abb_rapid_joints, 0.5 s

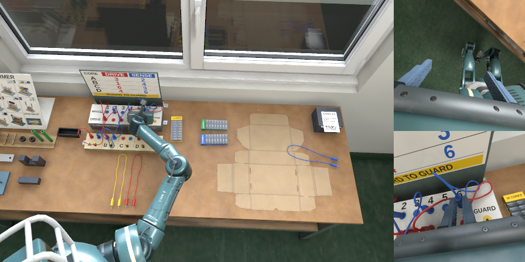R joints 90 47 -106 73 -132 48 -109, 690 -395 866, 69 -27 -67, -37 -93 0, 13. L joints 18 127 25 130 -35 96 -135, 226 271 1116, 0 0 -100, 0 -100 0, 110. Torso joints 314. Base. Camera -117 -360 2196, 42 -16 -89, -34 -94 1
T_ROB_R: MoveAbsJ [90.0,47.0,-106.3,72.7,-131.7,48.0,-109.4], vmax, fine, tool0;
T_ROB_R: g_MoveTo 12.6;
T_ROB_L: MoveAbsJ [18.0,126.5,24.9,129.6,-34.5,95.9,-134.9], vmax, fine, tool0;
T_ROB_L: g_MoveTo 110.0;
Set_torso [314.3];
Set_base [0.0,0.0,0.0];

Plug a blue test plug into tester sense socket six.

T_ROB_R: MoveAbsJ [88.1,46.1,-106.4,71.1,-132.3,47.0,-108.2], vmax, fine, tool0;
T_ROB_R: g_MoveTo 0.0;
T_ROB_L: MoveAbsJ [17.8,126.7,24.9,129.5,-34.5,95.8,-134.9], vmax, fine, tool0;
Set_base [0.1,0.0,0.0];
